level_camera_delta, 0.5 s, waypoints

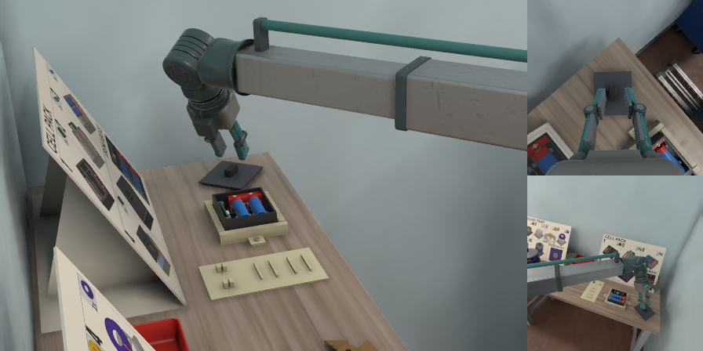R -81 601 1367, 19 87 46, 92 0 -39, 31. Camera 662, -2 43 90, 100 4 0

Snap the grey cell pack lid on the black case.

R497533506501501500500
